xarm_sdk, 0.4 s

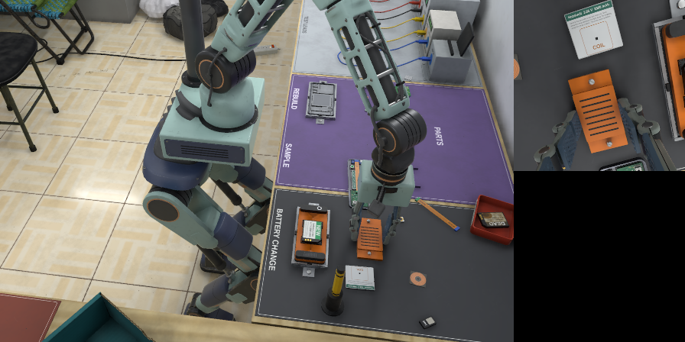R 388 -285 26, -1 0 -100, -100 -1 1, 51. Base. Camera 246 -943 856, -11 69 -72, 99 15 0
arm.set_servo_cartesian([388.1, -284.5, 25.6, 179.6, 0.2, -89.2])
arm.set_gripper_position(315)
base.move(0.0, 0.0, 0.0)

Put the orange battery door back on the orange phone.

arm.set_servo_cartesian([386.0, -284.9, 49.0, 179.7, 0.1, -89.2])
arm.set_gripper_position(277)
base.move(0.1, 0.1, 0.0)
